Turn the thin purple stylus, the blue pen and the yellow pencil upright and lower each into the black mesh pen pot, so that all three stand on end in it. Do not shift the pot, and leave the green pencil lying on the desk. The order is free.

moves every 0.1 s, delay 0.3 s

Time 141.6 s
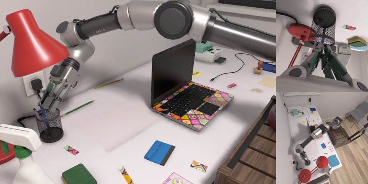C529 R427615424463558428583487446009

hold
hold
hold
hold
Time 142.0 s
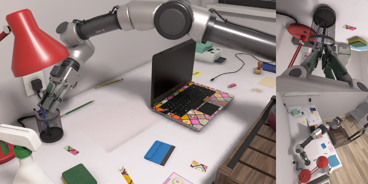C529 R427615424463558428583487446018

hold
hold
hold
R504494505
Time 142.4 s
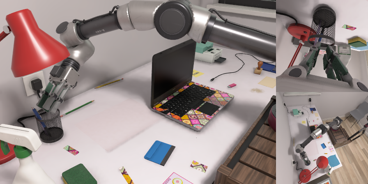C529 R427615424463558428583487446020

R507488511
R512483524
R517482536501501500500
R522485548503503500500
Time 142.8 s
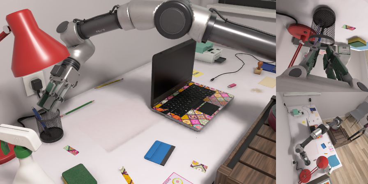C529 R427614425463558428583487446020

R525490553505504500500
R526496556507504500500
R526500556508505500500
R525503556508505500500
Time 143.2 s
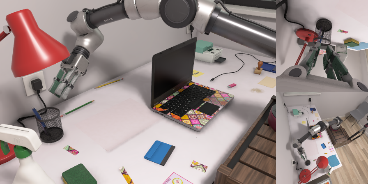C529 R435608440461560430582488444020

R525504556509506499500
R525507556510506498500
R525508556510506499500
R525510556510506498500
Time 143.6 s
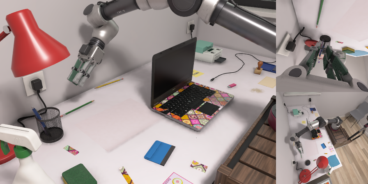C529 R445609463456566439578494438020

R525512556510506498500
R524513554510506498500
R524515554509506498500
R524516554509505497500
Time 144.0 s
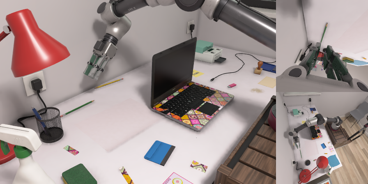C529 R456613486453575453572501431020

R524519554509505497500
R523522552508505497500
R522525550507504497500
R519526543505503498500
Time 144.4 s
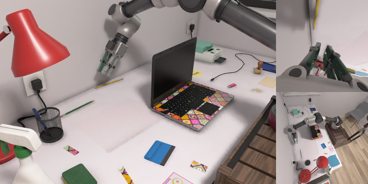C529 R466619508453581465567507426020

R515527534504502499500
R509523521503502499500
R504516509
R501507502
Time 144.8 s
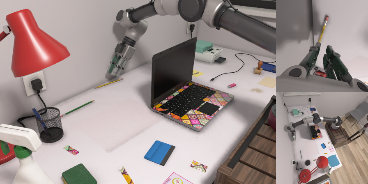C529 R475630528454585474564511424020

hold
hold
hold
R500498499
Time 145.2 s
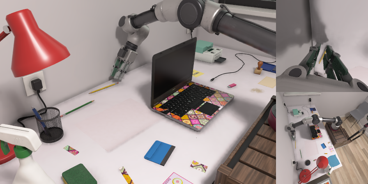C529 R476636532455586476563512423020

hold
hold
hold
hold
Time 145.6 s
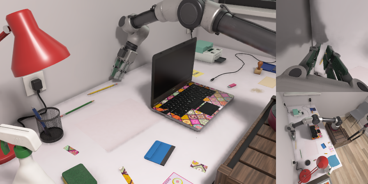C529 R476636532455586476563512423020

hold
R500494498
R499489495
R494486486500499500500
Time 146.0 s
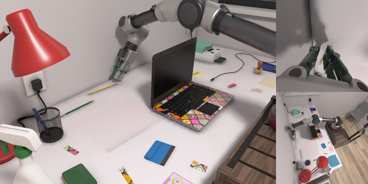C529 R476636532455586476563512423020

R489487476
R486496471500499500500
R488505472500499500500
R492510481
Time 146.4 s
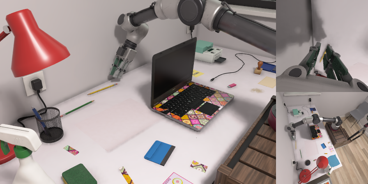C529 R475633529455586476564512424020

R496508490
R500504497
hold
hold
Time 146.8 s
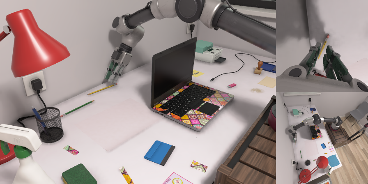C529 R470635520455586476564512424020

hold
R500499499
R500501498
R500503498500499500500
R501504498
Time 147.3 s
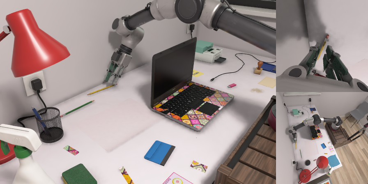C529 R470636519455586475564512424020

R501504499
R501503499
R500503499
R500502499
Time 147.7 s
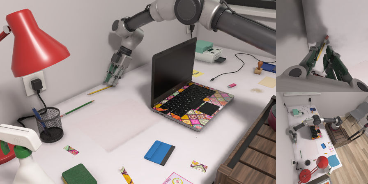C529 R470638519455586475565512425020

R500502499
R500498499
hold
hold
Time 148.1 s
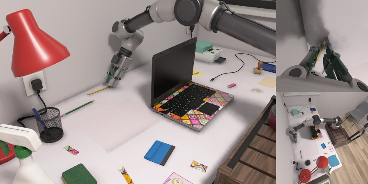C529 R470640519455586475565512425020

hold
hold
hold
R501499499500500500480
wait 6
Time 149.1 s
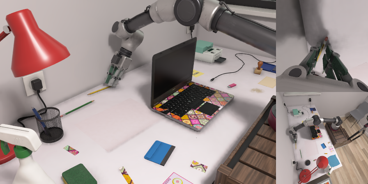C529 R470640519456586475565512425010

hold
R501491499
R501482497
R504467491
R506456483499501500500
R508446475494508500500
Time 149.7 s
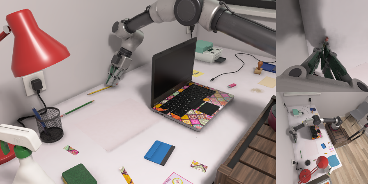C529 R470639519455586475565512425005

R508446470487517499500
R508449467480524497500
R507454466475528496500
R506459466473529496500
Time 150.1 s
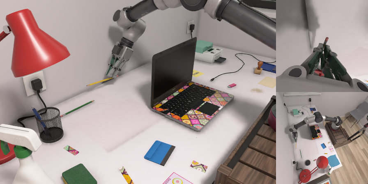C529 R472624513454585475562510422005

R505463468472530495500
R503467468471529494500
R502470468470529493500
R500473468469528493500
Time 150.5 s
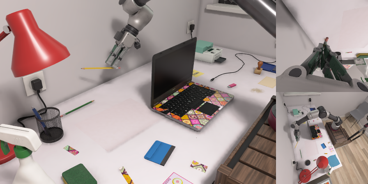C529 R474605500446578469529482406005

R499475468469527492500
R498478468468526492500
R497479467468525491500
R495482467468524491500
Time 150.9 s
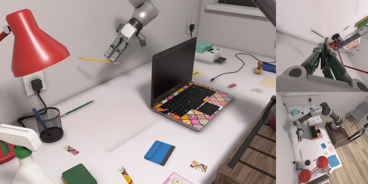C529 R475593487438569463488444418005

R492484467467524490500
R490487467467523490500
R488489467467522490500
R486492466466521490500
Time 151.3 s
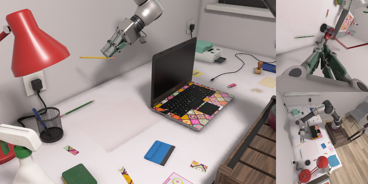C529 R473586474431559458457420459005

R483494466466521489500
R480498467466520489500
R477500468465519489500
R473503469464519489500
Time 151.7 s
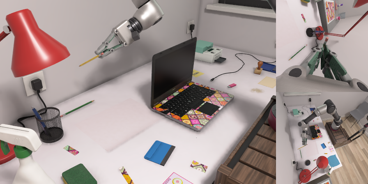C529 R468582461424549457441421515005

R470504469465518488500
R465506469465517488500
R462506470466516489500
R460506473472513491500
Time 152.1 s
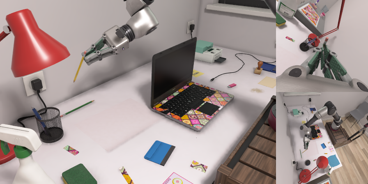C529 R458582448419539457442450564005

R462505477479510494500
R471503484488506497500
R481501490
R491498496
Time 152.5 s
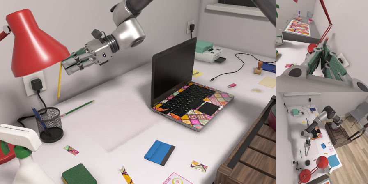C529 R443585437415533459455494589005

hold
hold
hold
R500503499501500498500
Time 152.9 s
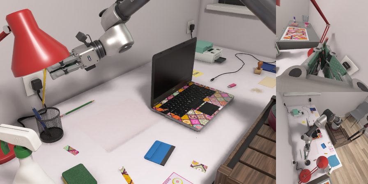C529 R433586432413531461460505592005

R497509499502499495500
R493517497504499492500
R490523496505500490500
R489528494506500488500
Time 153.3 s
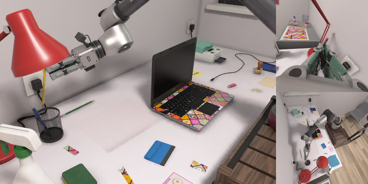C529 R433587432414533461460505592005

R488528494506500488500
R489527494506500489500
R490525494505500490500
R492521495504500492500
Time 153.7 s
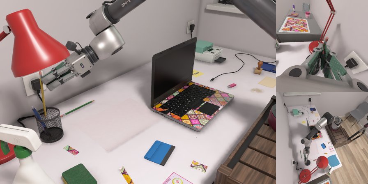C529 R429598431420547462459505591005

R494515497503500494500
R497510498
R499506499501501499500
hold
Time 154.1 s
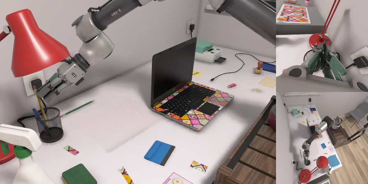C529 R424608429427559464459505591005

R502499500500500500511
hold
hold
hold
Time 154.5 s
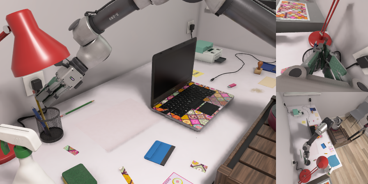C529 R424611428428561466460505592005

hold
hold
hold
hold
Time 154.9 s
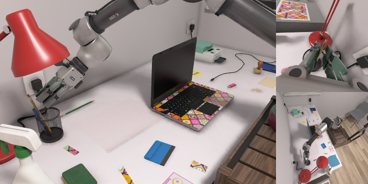C529 R424611428428561465460505592017

R503494501
R507487503
R513476506
R517468508501499498540
R520463508502496494540
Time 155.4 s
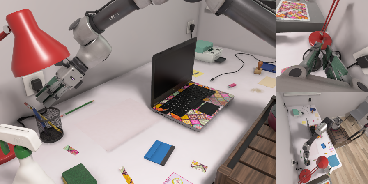C529 R424610429428561465460505592017

R521463509505494490540
R521465509507494486540
R520467509510496485540
R518469508511500486540
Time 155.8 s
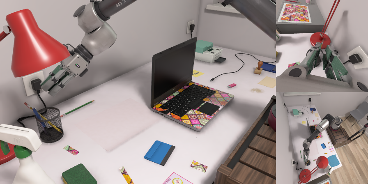C529 R430599431431563465458505591017

R516471508511502488532
R512478506508502492500
R508485504505502495500
R505493502
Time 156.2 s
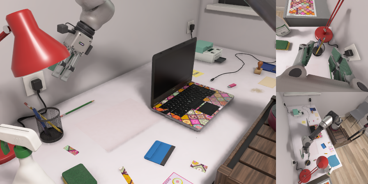C529 R438586435446578469454504589057

hold
R501498500501500500500
hold
hold
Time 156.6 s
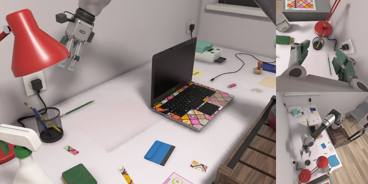C529 R441580437452585476457501590080

hold
hold
hold
hold
